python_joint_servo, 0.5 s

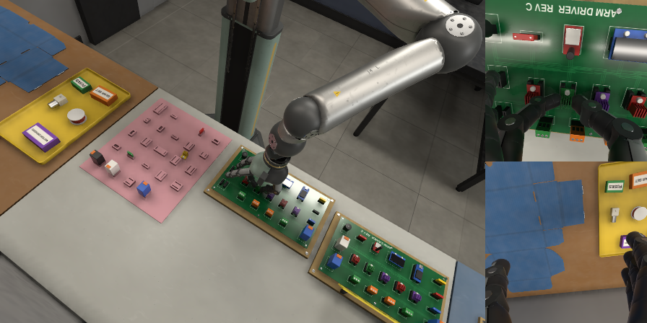R joints -34 137 23 90 -69 37 30, 536 -448 333, 0 0 -100, 0 100 0, 126, tips 0 -75 145, 23 74 147, 0 74 147, -23 74 147. L joints 82 73 -106 109 -65 -7 37, 419 392 44, 1 -8 -100, -5 100 -8, 9, tips 0 14 144, 23 -79 145, 0 -12 146, -23 -87 141. Torso joints 780. Base. Camera 795 484 728, -51 -21 -84, -56 82 13
right.servo_j([-0.594, 2.382, 0.407, 1.567, -1.203, 0.646, 0.530])
right.gripper.move(0.126)
right.move_thumb(0.000, -0.075, 0.145)
right.move_index(0.023, 0.074, 0.147)
right.move_middle(0.000, 0.074, 0.147)
right.move_ring(-0.023, 0.074, 0.147)
left.servo_j([1.427, 1.279, -1.854, 1.906, -1.129, -0.119, 0.641])
left.gripper.move(0.009)
left.move_thumb(0.000, 0.014, 0.144)
left.move_index(0.023, -0.079, 0.145)
left.move_middle(0.000, -0.012, 0.146)
left.move_ring(-0.023, -0.087, 0.141)
torso.move(0.780)
base.move(0.000, 0.000, 0.000)

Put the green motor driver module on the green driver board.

right.servo_j([-0.592, 2.381, 0.407, 1.569, -1.204, 0.646, 0.530])
left.servo_j([1.441, 1.289, -1.842, 1.923, -1.153, -0.112, 0.651])
left.gripper.move(0.017)
left.move_thumb(0.000, 0.019, 0.144)
left.move_middle(0.000, -0.016, 0.146)
left.move_ring(-0.023, -0.088, 0.141)
